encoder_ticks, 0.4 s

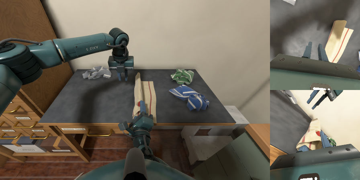R joints 3 11 -57 115 -70 -62 9, 437 -21 898, 100 0 -1, 1 -50 87, 35. L joints 95 16 -93 70 -93 84 -126, 581 62 954, 17 0 -98, 0 -100 0, 22. Torso joints 357. Base. Head 0 42. Camera 113 0 1291, 74 0 -67, 0 -100 0
2087,2171,1404,3362,1252,1347,2150,35,3130,2225,985,2841,991,3004,616,22,357,0,0,2048,2049,2527

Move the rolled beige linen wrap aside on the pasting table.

2097,2179,1396,3365,1259,1337,2192,25,3131,2224,985,2841,991,3005,616,22,356,0,0,2048,2048,2527
